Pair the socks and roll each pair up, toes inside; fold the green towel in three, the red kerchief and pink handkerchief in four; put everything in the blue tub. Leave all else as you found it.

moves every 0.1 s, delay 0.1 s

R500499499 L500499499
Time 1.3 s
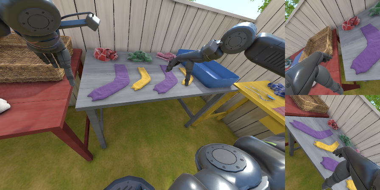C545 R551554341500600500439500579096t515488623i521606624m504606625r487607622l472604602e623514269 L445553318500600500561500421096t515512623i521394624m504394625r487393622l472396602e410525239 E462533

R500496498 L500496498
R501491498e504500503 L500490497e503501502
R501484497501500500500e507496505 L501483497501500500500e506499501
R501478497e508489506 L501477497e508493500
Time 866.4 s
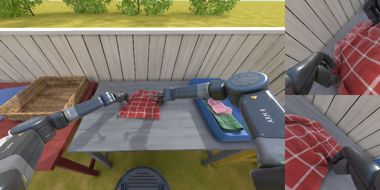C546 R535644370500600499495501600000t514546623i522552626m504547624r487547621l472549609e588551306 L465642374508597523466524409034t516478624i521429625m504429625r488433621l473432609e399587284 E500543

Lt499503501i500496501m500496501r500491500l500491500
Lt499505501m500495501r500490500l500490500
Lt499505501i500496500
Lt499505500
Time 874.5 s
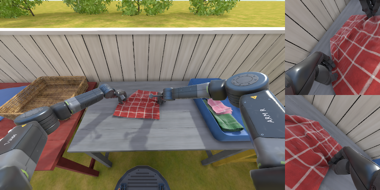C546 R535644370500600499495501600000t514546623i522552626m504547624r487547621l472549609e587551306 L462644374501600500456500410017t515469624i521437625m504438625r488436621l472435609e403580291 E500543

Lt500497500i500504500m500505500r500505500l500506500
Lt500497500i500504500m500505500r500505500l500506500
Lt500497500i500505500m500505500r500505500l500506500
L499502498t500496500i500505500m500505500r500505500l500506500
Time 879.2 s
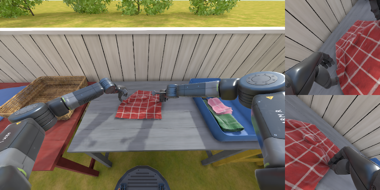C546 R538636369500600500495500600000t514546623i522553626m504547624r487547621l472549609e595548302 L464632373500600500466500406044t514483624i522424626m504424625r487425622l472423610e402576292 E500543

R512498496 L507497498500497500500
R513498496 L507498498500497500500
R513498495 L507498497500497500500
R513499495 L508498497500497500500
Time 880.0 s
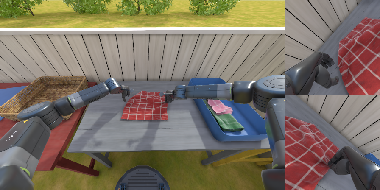C546 R549635366499600500495500600000t514546623i522553626m504547624r487547621l472549609e604548297 L470631372499600499475499403043t515482624i521424625m504424625r487425622l472422610e406576294 E500543

R512498495e508500494 L507499497500497500500
R512499495 L507499497
R511499496 L506499498500498500500
R508499497 L505499498500498500500
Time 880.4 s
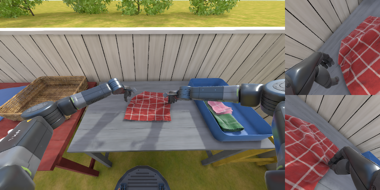C546 R554636364500600500495500600000t514546623i522553626m504547624r487547621l472549609e608548294 L473631371499600499478499402043t515482624i521424625m504424625r487425622l472422610e408577295 E500543

R505499497 L503499498
L501499499
hold
hold
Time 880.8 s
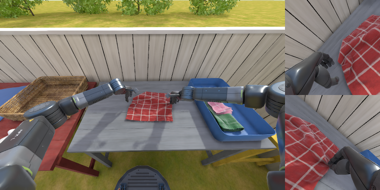C546 R557636363499600499495500600000t514546623i522553626m504547624r487547621l472549609e610548292 L475631371499600499480499402043t515482624i521424625m504424625r487425622l472422610e409577296 E500543

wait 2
L502499498t500502500i500498500m500498500r500497500l500497500
L506499497
L510500496
L512502496500501499500
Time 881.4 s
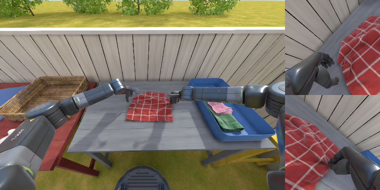C546 R557636363500600499495500600000t514546623i522553626m504547624r487547621l472549609e610548292 L476631370499600499480499402045t515483624i521423625m504423625r487422622l472420610e410578296 E500543

L513504495e507501503
L512505495
L510507496
L508510496500501500500
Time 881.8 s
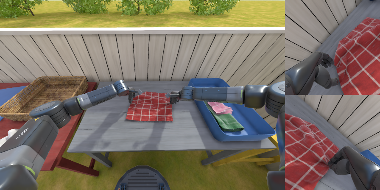C546 R557636363499600499495500600000t514546623i522553626m504547624r487547621l472549609e610548292 L481633369500600499479499402046t515484624i521423625m504422625r487422622l472419610e412578297 E500543

L506511497
L504512498
L502513498
L500513499
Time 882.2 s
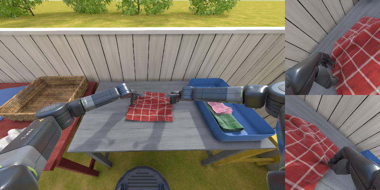C546 R557636363499600499495501600000t514546623i522553626m504547624r487547621l472549609e610548292 L484638368500600499478499403046t515484624i521423625m504422625r487422622l472419610e415581297 E500543

L499511499
L499508499
hold
hold
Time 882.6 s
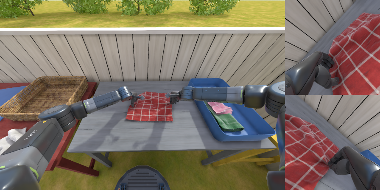C546 R557636363499600499495501600000t514546623i522553626m504547624r487547621l472549609e610548292 L484643368500600499478499403046t515484624i521423625m504422625r487422622l472419610e416584296 E500543

hold
hold
hold
L498499500
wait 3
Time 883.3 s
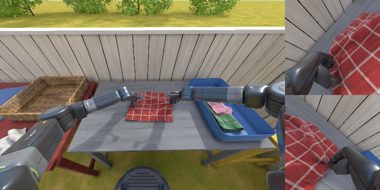C546 R557636363499600499495501600000t514546623i522553626m504547624r487547621l472549609e610548292 L484643368500600499478499402046t515484624i521423625m504422625r487422622l472419610e416584296 E500543

hold
L500500499
L500502499
hold
L499502499
L499502499
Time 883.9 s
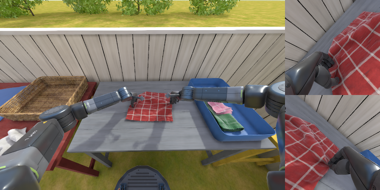C546 R557636363499600499495501600000t514546623i522553626m504547624r487547621l472549609e610548292 L484644368500600499478499402046t515484624i521423625m504423625r487422622l472419610e416584296 E500543

L499502498
hold
hold
Lt500497500i500502500m500502500r500503500l500501500
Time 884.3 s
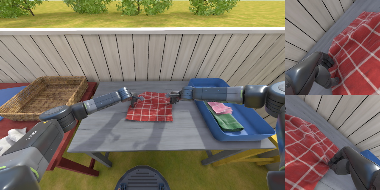C546 R557636364499600499495500600000t514546623i522553626m504547624r487547621l472549609e610548293 L484644368500600500478500403046t515484624i521423625m504423625r487422622l472419610e416584296 E500543

L499502498t500495500i500504500m500504500r500505500l500503500
L499503498r500505500
L499503498t500496500i500504500m500504500r500505500l500503500
Lt500497500i500504500m500504500r500506500l500503500
Lt500497500i500504500m500504500r500506500l500503500
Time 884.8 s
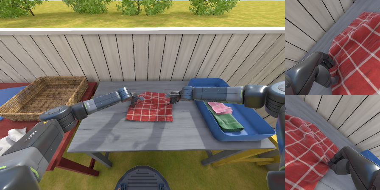C546 R557636363499600499495500600000t514546623i522553626m504547624r487547621l472549609e610548293 L484644369500600500478500403038t515479624i521425625m504426625r487427622l472422610e416584296 E500543

Lt500497500i500504500m500504500r500506500l500504500
Lt500497500i500504500m500504500r500506500l500504500
Lt500497500i500504500m500504500r500506500l500504500
Lt500497500i500504500m500504500r500506500l500505500
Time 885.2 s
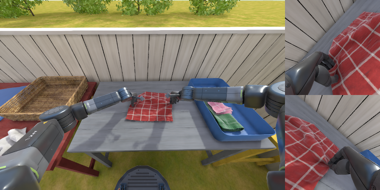C546 R557636363499600499495500600000t514546623i522553626m504547624r487547621l472549609e610548293 L484644369500600500478500403031t515476624i521429625m504431625r487435622l472427610e416584296 E500543

Lt500497500i500504500m500504500r500506500l501505500
Lt500496500i500504500m500504500r500506500l501506500
Lt500496500m500504500r500506500l500506500
Lt500496500i500504500m500504500r500506500l500506500
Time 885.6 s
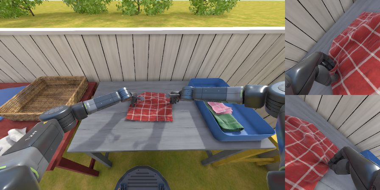C546 R557636364499600499495500600000t514546623i522553626m504547624r487547621l472549609e610548293 L484644369500600500478500403024t515473624i521433625m504436625r487442622l473433610e416584296 E500543

Lt500496500m500504500r500506500l500506500
Lt500495500i500503500m500504500r500506499l500506500
Lt500495500i500503500m500504500r500506499l500506500
L499502499t500494500i500503501m500504501l500506500
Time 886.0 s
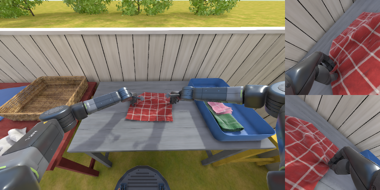C546 R557636364499600500495500600000t514546623i522553626m504547624r487547621l472549609e610548293 L484644368500600499478499403017t515470625i521437625m504440625r487449622l472441610e416584296 E500543

Lt500493499i500504500m500504500l500506499
Lt500493499i500504500m500505500l500506499
Lt500494500i500505500m500505500l500505500
Lm500505500
